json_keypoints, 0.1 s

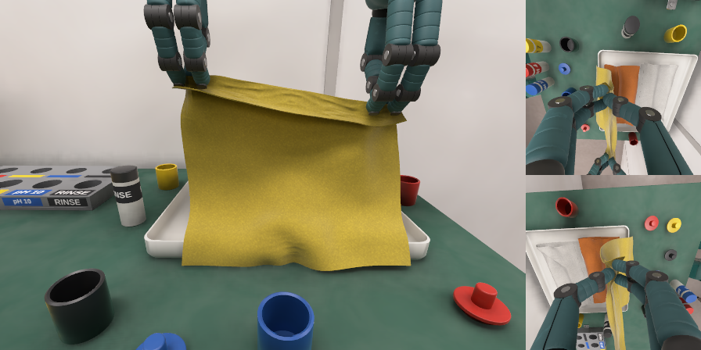R 470 -126 990, -1 0 -100, -100 1 1, 0, tips 0 -7 142, 12 6 145, -12 8 145. L 474 70 1016, 0 1 -100, 100 -2 0, 0, tips 0 -5 141, 12 -15 144, -12 -15 145. Base. Head 0 20. Camera 196 0 1006, 94 0 -34, 0 -100 0
{"right": {"points": [470.2, -125.5, 1110.1, 479.6, -125.9, 990.0, 459.6, -125.7, 990.2], "thumb": [0.0, -7.0, 141.8], "index": [11.5, 6.3, 145.4], "middle": [-11.5, 8.2, 145.2]}, "left": {"points": [473.7, 69.6, 1136.1, 484.0, 70.0, 1016.1, 464.0, 70.4, 1016.0], "thumb": [0.0, -5.3, 140.6], "index": [11.5, -14.9, 144.1], "middle": [-11.5, -15.3, 144.7]}, "base": [0.0, 0.0, 0.000], "head": [-0.001, 0.350]}

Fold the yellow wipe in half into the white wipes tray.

{"right": {"points": [486.9, -125.4, 1097.1, 496.6, -126.0, 977.1, 476.6, -125.7, 977.1], "thumb": [0.0, 14.3, 129.1], "index": [11.5, -15.4, 133.5], "middle": [-11.5, -11.6, 134.6]}, "left": {"points": [491.3, 69.6, 1123.1, 502.0, 70.0, 1003.1, 482.0, 70.4, 1003.0], "thumb": [0.0, -25.0, 126.2], "index": [11.5, 1.0, 137.4], "middle": [-11.5, 5.3, 135.9]}}
